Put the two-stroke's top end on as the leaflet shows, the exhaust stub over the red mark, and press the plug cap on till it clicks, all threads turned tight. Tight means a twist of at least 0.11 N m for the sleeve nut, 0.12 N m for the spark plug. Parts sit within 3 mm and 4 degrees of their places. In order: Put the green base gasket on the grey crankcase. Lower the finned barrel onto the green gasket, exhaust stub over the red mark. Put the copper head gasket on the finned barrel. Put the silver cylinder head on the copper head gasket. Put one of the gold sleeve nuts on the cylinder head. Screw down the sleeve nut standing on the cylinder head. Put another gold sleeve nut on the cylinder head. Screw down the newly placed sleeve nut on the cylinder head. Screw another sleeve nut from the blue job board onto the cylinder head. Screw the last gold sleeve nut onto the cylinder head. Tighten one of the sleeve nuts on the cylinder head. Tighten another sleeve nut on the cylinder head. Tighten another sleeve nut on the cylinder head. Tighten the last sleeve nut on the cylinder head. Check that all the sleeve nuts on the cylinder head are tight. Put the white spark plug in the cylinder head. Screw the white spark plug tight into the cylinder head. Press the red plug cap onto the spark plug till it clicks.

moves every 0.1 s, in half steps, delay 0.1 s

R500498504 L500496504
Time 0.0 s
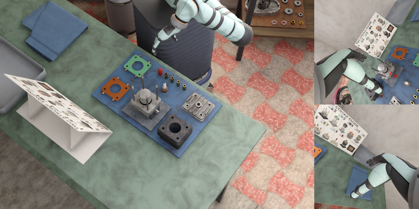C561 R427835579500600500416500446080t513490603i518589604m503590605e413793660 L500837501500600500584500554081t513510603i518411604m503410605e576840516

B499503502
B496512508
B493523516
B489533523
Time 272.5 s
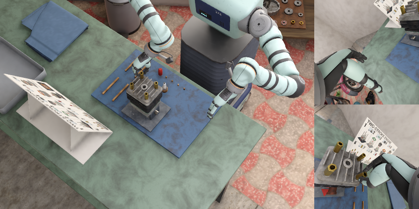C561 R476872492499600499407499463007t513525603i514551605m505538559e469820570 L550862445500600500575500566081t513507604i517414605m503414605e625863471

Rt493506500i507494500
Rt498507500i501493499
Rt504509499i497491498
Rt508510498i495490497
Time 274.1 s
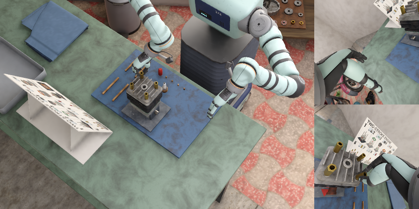C561 R476872492499600499407499463004t513527604i513549606m505538559e469820570 L550862445500600500575500566081t513507604i517414605m503414605e625863471

Rt498498499i502501499
Rt494500500i505499500
Rt491503500i508497500
Rt491505500i508495500
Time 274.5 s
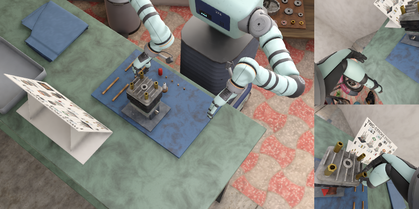C561 R476872492499600499407499463007t510525603i517551605m505538559e469820570 L551862445500600500575500566081t513507604i517414605m503414605e625863471

Rt496506500i504494499
Rt502508499i499492498
Rt507509499i495490497
Rt508510498i495490497
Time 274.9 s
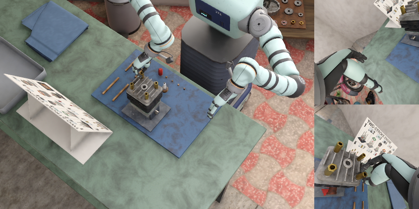C561 R476872492499600499407499463000t504530603i522546605m505538559e469820570 L551862445500600500575500566081t513507604i517414605m503414605e625863471

Rt509507499i496492498
Ri497492497
Rt509508498
Ri497491496
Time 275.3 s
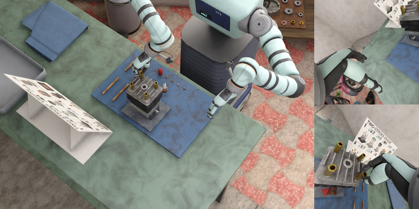C561 R476872492499600499407499463000t506529604i519547606m505538559e469819570 L551862445500600500575500566081t513507604i517414605m503414605e625863471

Rt508509497
Rt508510496i497490495
hold
hold
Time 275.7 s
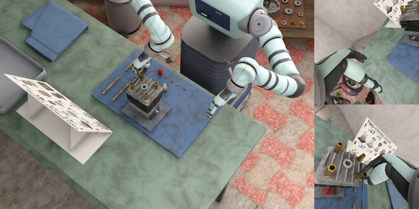C561 R476872492499600499407499463003t510528604i515549606m505538559e469820570 L550862445500600500575500566081t513507604i517414605m503414605e625863471

hold
Rt502500499i500500499
Rt501497499i499502499
Ri500502499
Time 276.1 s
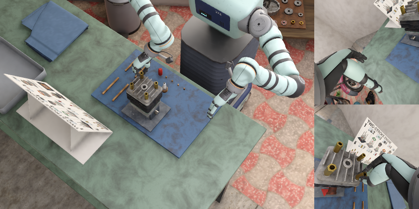C561 R476872492499600499407499463004t512527604i514549605m505538559e469820570 L550862445500600500575500566081t513507604i517414605m503414605e625863471

Rt497499500i504500500
Rt492502500i507498500
Rt490505500i508495500
Rt494506500i506494500
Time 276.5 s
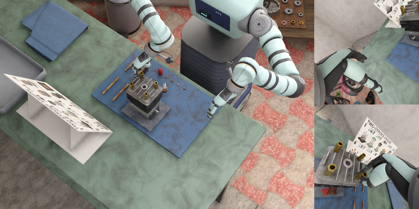C561 R476872492499600499407499463006t508526603i519551605m505538559e469820570 L551862445500600500575500566081t513507604i517414605m503414605e625863471

Rt500507500i501493499
Rt506509499i497491498
Rt508510498i495490497
Rt509507498i495492497
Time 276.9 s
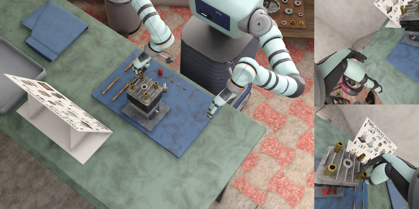C561 R476872492499600499407499463000t504530604i522545605m505538559e469820570 L551862445500600500575500566081t513507604i517414605m503414605e625863471

hold
Rt509507498
R500498504i497492496
Rt508510497i497491496
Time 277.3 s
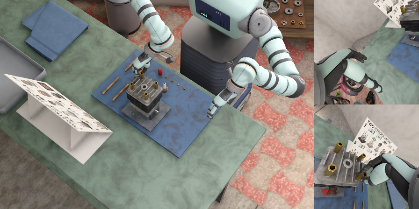C561 R476872492499600499407499463001t507528604i519547606m505538559e469820570 L550862445500600500575500566081t513507604i517414605m503414605e625863471

hold
Rt507511496
hold
Ri500489496
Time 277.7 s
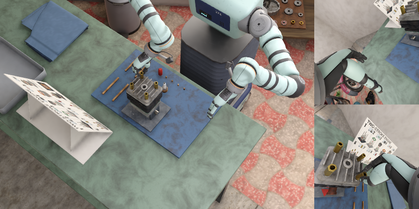C561 R476872492499600499407499463003t510528604i515549606m505538559e469820570 L550862445500600500575500566081t513507604i517414605m503414605e625863471

Rt502501499i498499499
Rt502498499i499502499
Rt501497499
Rt498498499i502501499
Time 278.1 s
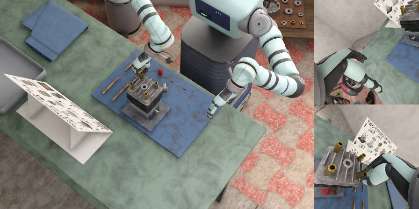C561 R476872492499600499407499463005t512526604i513550605m505538559e469820570 L550862445500600500575500566081t513507604i517414605m503414605e625863471

Rt494501500i506499500
Rt491504500i509496500
Rt492505500i508495500
Rt497506500i503494499
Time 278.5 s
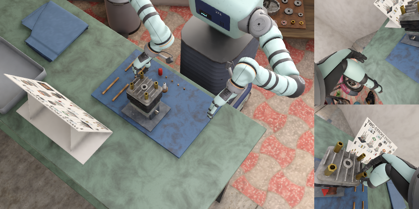C561 R476872492499600499407499463006t507526603i519551605m505538559e469820570 L550862445500600500575500566081t513507604i517414605m503414605e625863471

Rt503508499i497492498
Rt508510498i495490497
Rt509508499i495492498
hold
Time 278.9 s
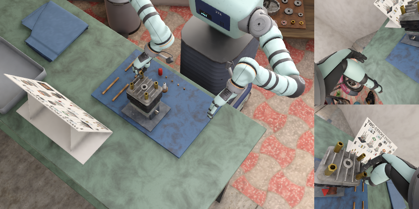C561 R476872492499600499407499463000t504530603i521545605m505538559e469820570 L551862445500600500575500566081t513507604i517414605m503414605e625863471

hold
Rt508509497
Rt508509497i498491496
Ri497490495
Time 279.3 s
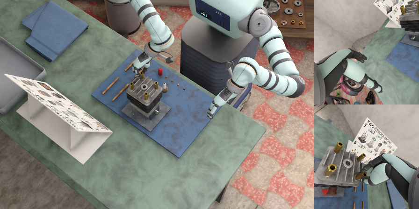C561 R476872492499600499407499463001t507529604i519547606m505538559e469820570 L551862445500600500575500566081t513507604i517414605m503414605e625863471

Rt508510496
Rt507511496
hold
Rt502502499i499498499
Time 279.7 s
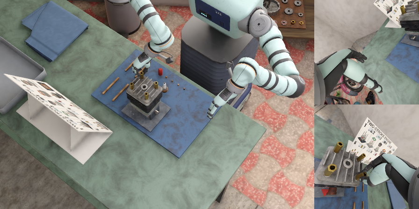C561 R476872492499600499407499463003t512527604i515549606m505538559e469820570 L550862445500600500575500566081t513507604i517414605m503414605e625863471

Rt501499499i498500499
Rt501497499i499502499
R500498504t500498499i501501499
Rt496500500i505500500
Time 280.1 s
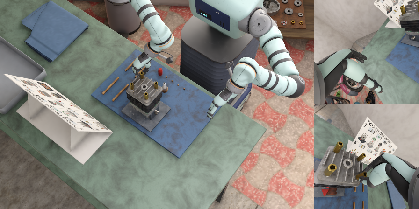C561 R476872492499600499407499463006t513526603i513551605m505538559e469820570 L550862445500600500575500566081t513507604i517414605m503414605e625863471

Rt492503500i508497500
Rt490505500i508495500
Rt494506500i505494499
Rt501507500i500493499
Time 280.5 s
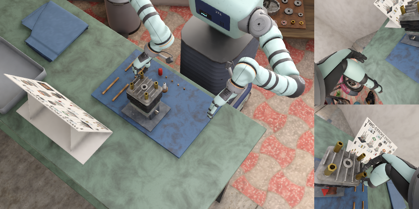C561 R476872492499600499407499463003t504528603i522548605m505538559e469820570 L551862445500600500575500566081t513507604i517414605m503414605e625863471

Rt507509499i496491498
Rt509510498i495490497
Rt509507499i495492497
hold
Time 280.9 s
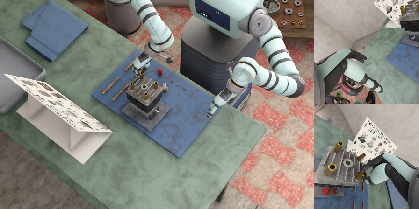C561 R476872492499600499407499463000t505531604i521545605m505538559e469820570 L551862445500600500575500566081t513507604i517414605m503414605e625863471

Rt509507498
Rt508509497i497491496
Rt508510497
Rt508510496
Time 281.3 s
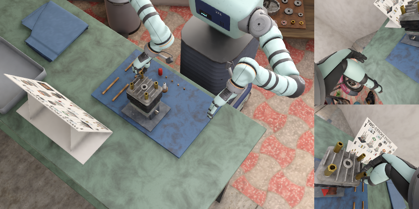C561 R476872492499600499407499463002t508528604i518547606m505538559e469820570 L550862445500600500575500566081t513507604i517414605m503414605e625863471

Rt507511496i498489496
hold
hold
Rt501500499i500499499
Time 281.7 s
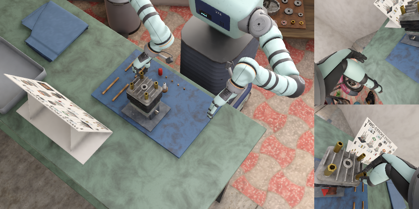C561 R476872492499600499407499463003t512528604i513549606m505538559e469820570 L550862445500600500575500566081t513507604i517414605m503414605e625863471

Rt501497499i500502499
Rt500497499
Rt497499499i504501499
Rt492502500i507498500
